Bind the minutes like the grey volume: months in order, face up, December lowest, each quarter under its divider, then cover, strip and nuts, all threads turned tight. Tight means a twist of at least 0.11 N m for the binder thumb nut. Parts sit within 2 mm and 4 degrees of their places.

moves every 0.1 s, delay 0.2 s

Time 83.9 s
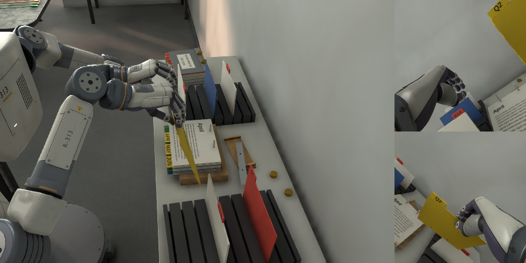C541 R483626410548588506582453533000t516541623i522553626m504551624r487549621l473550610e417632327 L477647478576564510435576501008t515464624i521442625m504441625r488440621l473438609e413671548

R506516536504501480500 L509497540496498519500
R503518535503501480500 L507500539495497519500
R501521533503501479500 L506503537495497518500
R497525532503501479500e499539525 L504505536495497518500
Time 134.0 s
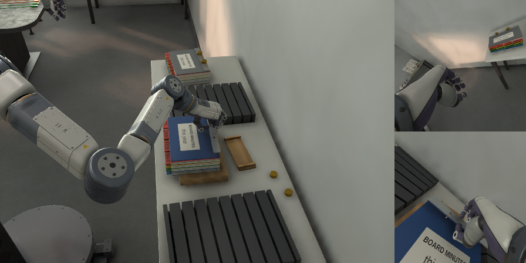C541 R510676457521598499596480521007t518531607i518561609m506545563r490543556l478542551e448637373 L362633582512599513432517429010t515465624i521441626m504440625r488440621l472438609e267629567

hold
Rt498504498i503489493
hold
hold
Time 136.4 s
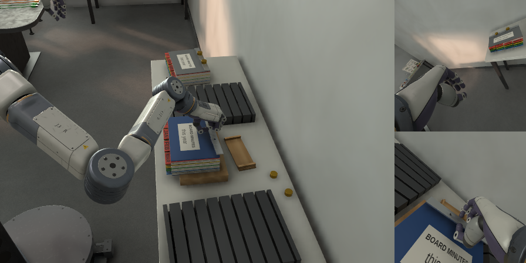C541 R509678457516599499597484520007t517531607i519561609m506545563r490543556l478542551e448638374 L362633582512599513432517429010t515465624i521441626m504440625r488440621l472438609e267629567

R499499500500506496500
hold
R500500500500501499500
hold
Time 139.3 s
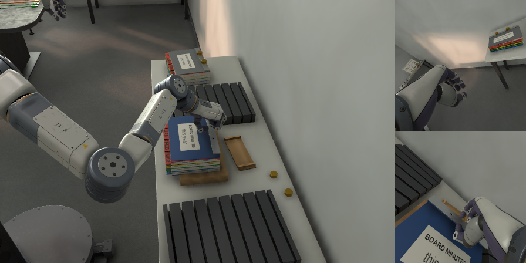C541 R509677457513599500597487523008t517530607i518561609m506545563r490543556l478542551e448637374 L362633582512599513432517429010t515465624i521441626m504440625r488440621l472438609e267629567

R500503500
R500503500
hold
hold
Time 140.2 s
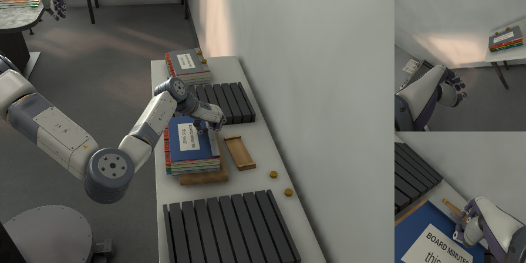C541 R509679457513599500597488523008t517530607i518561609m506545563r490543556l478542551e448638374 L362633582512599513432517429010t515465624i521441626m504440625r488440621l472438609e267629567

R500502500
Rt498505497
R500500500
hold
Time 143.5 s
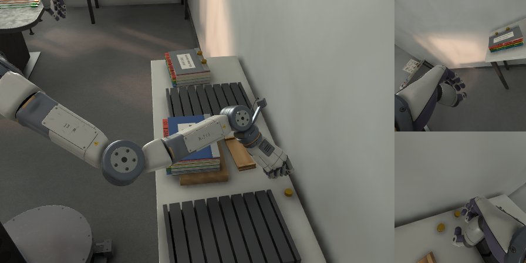C541 R556687420522596518572496431020t517522607i517571608m506544574r490540566l478539559e453644390 L362633582512598513432517429010t515465624i521441626m504440625r488440621l472438609e267629567

R512513492
R505506497
hold
hold
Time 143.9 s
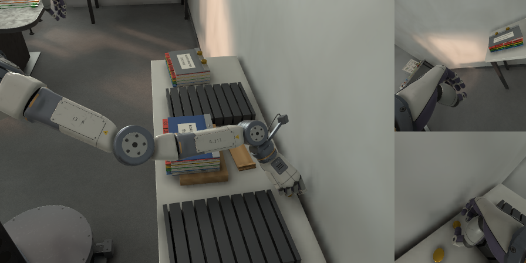C541 R566695413529594518558497418020t517522607i517571608m506544574r490540566l478539559e457642403 L363633582512599513432517429010t515465624i521441626m504440625r488440621l472438609e267629567

hold
hold
hold
R500507501501500501500
R500515501502499502500
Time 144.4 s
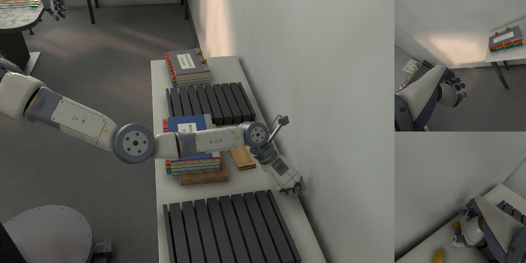C541 R566696412530594517558497418020t517522607i517571608m506544574r490540566l478539559e457642403 L362633582512599513432517429010t515465624i521441626m504440625r488440621l472438609e267629567

R500518501
R500516500
R500513501501500500500
R500510501
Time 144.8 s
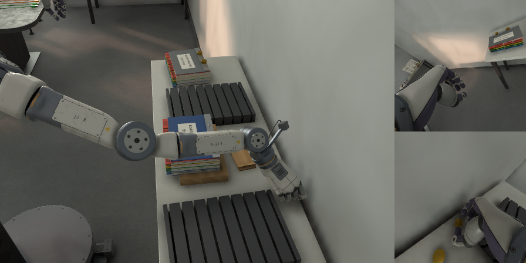C541 R566702413528594519558499419020t517522607i517571608m506544574r490540566l478539559e457642407 L362633582512599513432517429010t515465624i521441626m504440625r488440621l472438609e267629567

R500504500500500500500
hold
R500500500
hold
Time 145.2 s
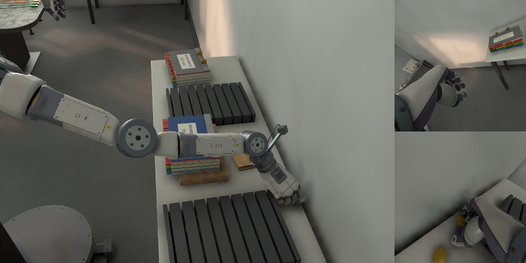C541 R566704413528594520558500419020t517522607i517571608m506544574r490540566l478539559e458642409 L362633582512599513432517429010t515465624i521441626m504440625r488440621l472438609e267629567

hold
Rt501505500i501495500
hold
Ri501495500
Rt500502500i500495500
Rt500501500i500495500
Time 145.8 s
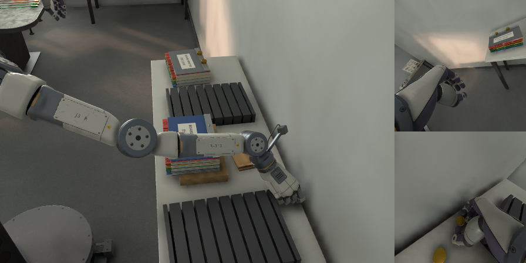C541 R566704413528594520558500419015t517526607i517568608m506544574r490540566l478539559e458642409 L362633582512599513432517429010t515465624i521441626m504440625r488440621l472438609e267629567

Rt499497500i500495500
Rt500502498i501497498m500500499
Rt500507497i501494496m500500497r500500497l501501498
Rt501512496i502492495l501501497
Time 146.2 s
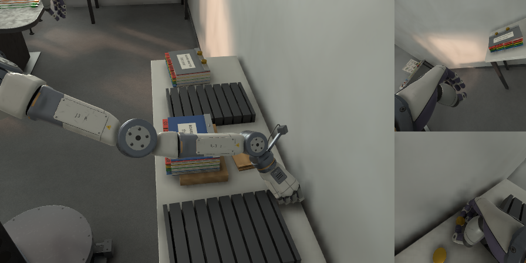C541 R566704413528594520558500419012t517526607i518563608m506544574r490540566l478539559e458642409 L362633582512599513432517429010t515465624i521441626m504440625r488440621l472438609e267629567

Rm500500497r500500497
Rt501511496i502488495m500500497r500500497l501501498
Rm500500497r500500497l501501498
Rt501511495m500500497l500500498
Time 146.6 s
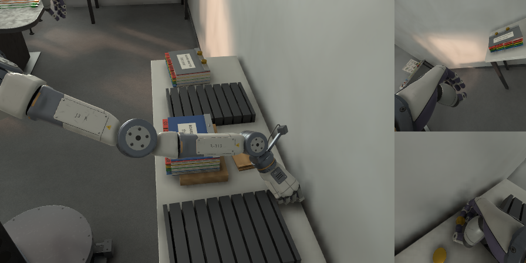C541 R566704413528594520558500419010t517529606i518563607m506544571r490540563l479540557e458642409 L362633582512599513432517429010t515465624i521441626m504440625r488440621l472438609e267629567

Rm500500497r500500497l500500498
hold
R500499500m500500497r500501497l500501498
R499495500
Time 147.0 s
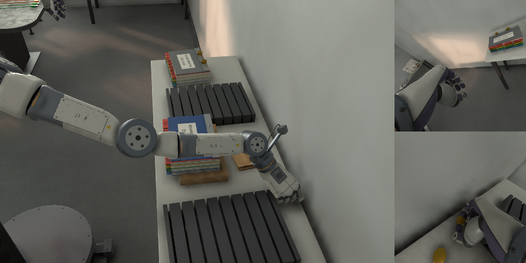C541 R566704413528594520558500419010t517529607i518563608m506544567r490540560l479540554e458642409 L362633582512599513432517429010t515465624i521441626m504440625r488440621l472438609e267629567

R498489502500499500500
R492480507500493500500m500501498r500501499l500501498e493506470
R484472513500485500500e490506455
R478471518500472500500
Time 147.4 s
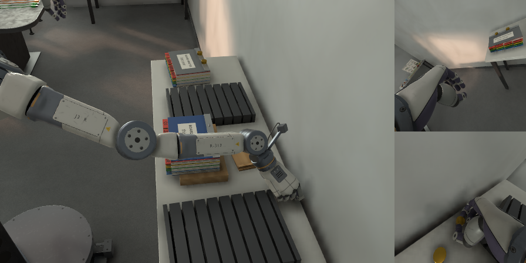C541 R566702413528594520559500419009t517529607i518563608m506544564r490541557l478541552e457643406 L363633582512599513432517429010t515465624i521441626m504440625r488440621l472438609e267629567

R474473522501460501500r499501499
R473477524501452501500
R473479526501449500500
R472481527501449500500
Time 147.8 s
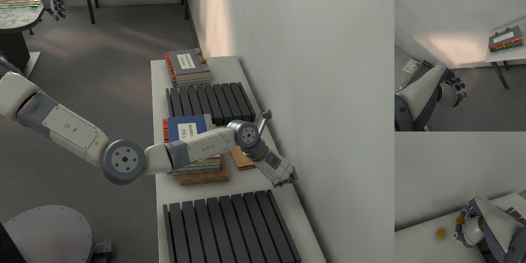C541 R558692420519594528583500444010t517529607i518563608m506545563r490542556l478542551e451644387 L362633582512599513432517429010t515465624i521441626m504440625r488440621l472438609e267629567

R472482527501449500500
R472483528501449500500
R472484529501449500500
R471485530501449500500
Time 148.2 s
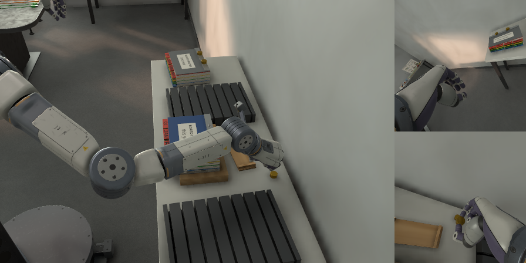C541 R546684432496594533600500510010t517529607i518563608m506545563r489542556l478542551e449638376 L362633582512599513432517429010t515465624i521441626m504440625r488440621l472438609e267629567

R471487531501449500500
R470489531501449500500
R469489533501449500500
R468490532501449501500
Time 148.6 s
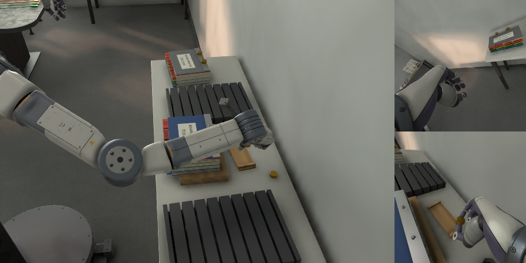C541 R532678444474594521564500577010t517529607i518563608m506545563r489542556l478542551e456637390 L362633582512599513432517429010t515465624i521441626m504440625r488440621l472438609e267629567

R467491533500449501500
R466492533500449500500
R466493533500449500500
R471495527500458501500
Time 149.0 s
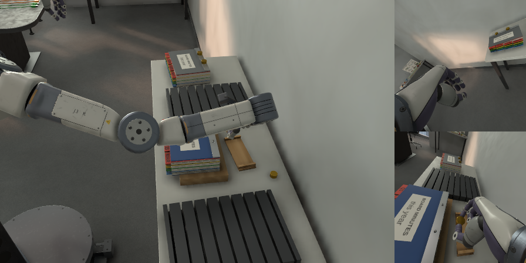C541 R521675455466594503508500600010t517529607i518563608m506545563r489542556l478542551e462632407 L362633582512599513432517429010t515465624i521441626m504440625r488440621l472438609e267629567

R478496521500469501500
R487498511499482500500
hold
hold
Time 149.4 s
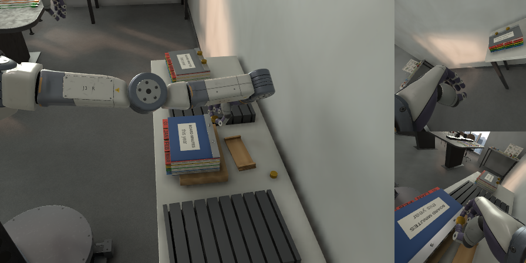C541 R510674465470594484452499588010t517529607i518563608m506545563r489542556l478542551e464621431 L362633582512599513432517429010t515465624i521441626m504440625r488440621l472438609e267629567

hold
hold
R500500500500505500500
R500500499500509500500
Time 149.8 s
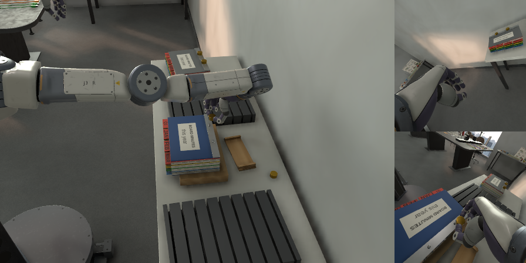C541 R509673466471594482446500584010t517529607i518563608m506545563r489542556l478542551e464619434 L363633582512598513432517429010t515465624i521441626m504440625r488440621l472438609e267629567

R501501497500514500500
R501500498501518500500
R501500498501520500500
R501499498500520500500e495518465
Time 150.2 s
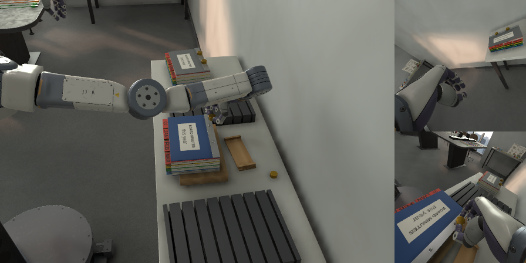C541 R509673466470594485456500590010t517529607i518563608m506545563r489542556l478542551e463627425 L362633582512599513432517429010t515465624i521441626m504440625r488440621l472438609e267629567

R501500498500520500500
R500500497500519500500
R500500498501515501500
R500500498501511501500
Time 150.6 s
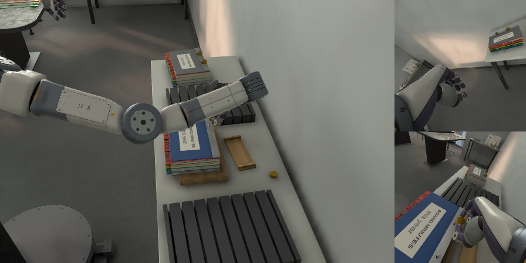C541 R510673466467594493482500598010t517529607i518563608m506545563r489542556l478542551e461635411 L362633582512599513432517429010t515465624i521441626m504440625r488440621l472438609e267629567

R500500500501506500500
hold
hold
hold
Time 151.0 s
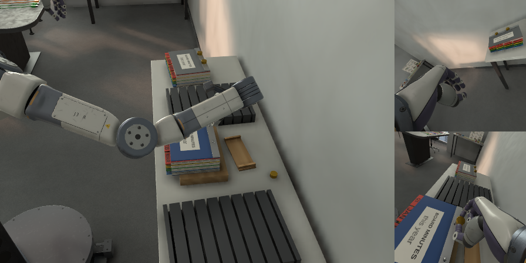C541 R509673465466594500498499600010t517529607i518563608m506545563r489542556l478542551e459638404 L362633582512599513432517429010t515465624i521441626m504440625r488440621l472438609e267629567

hold
R498503499
R496506499
R495508499
R495507499
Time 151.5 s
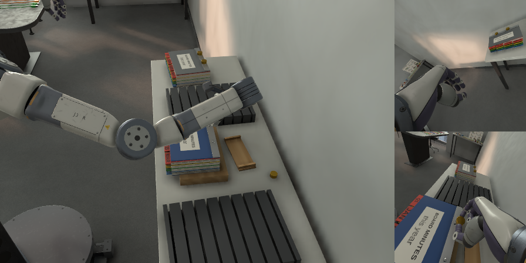C541 R509674465466594500498499600010t517529607i518563608m506545563r489542556l478542551e458639403 L362633582512599513432517429010t515465624i521441626m504440625r488440621l472438609e267629567

R497506499
R499505500
R500504501
R500505500
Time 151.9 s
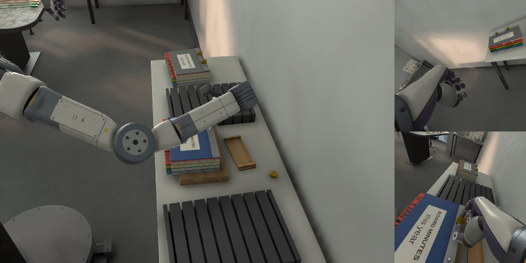C541 R507677465466594500498499600010t517529607i518563608m506545563r489542556l478542551e457641402 L362633582512599513432517429010t515465624i521441626m504440625r488440621l472438609e267629567

R500504500
R500504500
hold
hold
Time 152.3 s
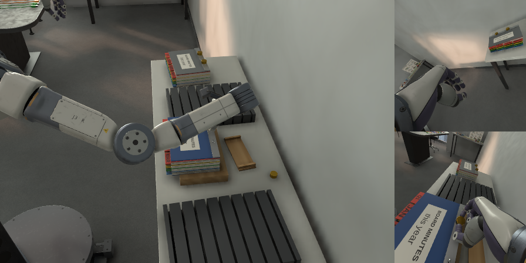C541 R507678465466594500498499600010t518529607i518563608m506545563r489542556l478542551e457641402 L362633582512598513432517429010t515465624i521441626m504440625r488440621l472438609e267629567

hold
R500499500
R500495500
R503490500t501510496i502487493r500501500
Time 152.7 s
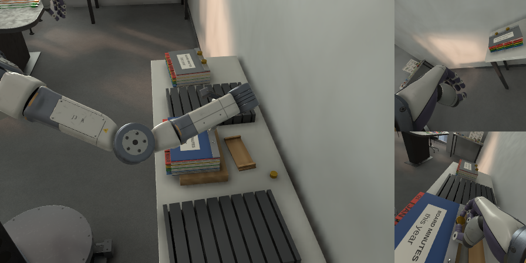C541 R507678465466594500498499600010t518529607i518563608m506545563r489542556l478542551e457641402 L362633582512598513432517429010t515465624i521441626m504440625r488440621l472438609e267629567

R506487500
R506488500
R505491500
hold
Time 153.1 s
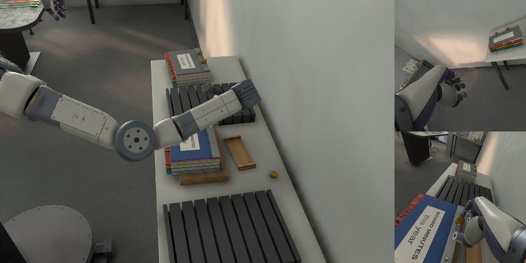C541 R509674465466594500498499600010t518529607i518563608m506545563r490543556l478542551e458640403 L362633582512599513432517429010t515465624i521441626m504440625r488440621l472438609e267629567

hold
R500500500
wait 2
R497503501
R495507501
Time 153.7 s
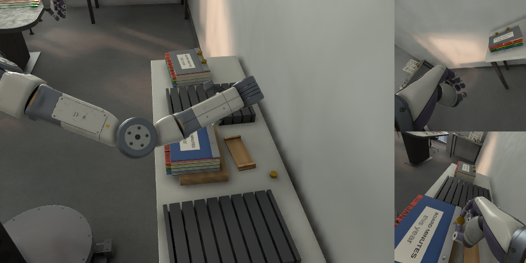C541 R510673465466594500498499600010t518529607i518563608m506545563r490543556l478542551e459638404 L362633582512599513432517429010t515465624i521441626m504440625r488440621l472438609e267629567

R494509500
R494508499
R496507500500501500500
R499506500
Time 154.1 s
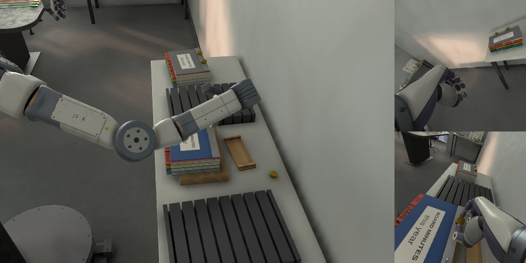C541 R508675465466594500498499600010t518529607i518563608m506545563r490543556l478542551e458640403 L362633582512599513432517429010t515465624i521441626m504440625r488440621l472438609e267629567

R500504500
R500504500
R500504500
R500504500
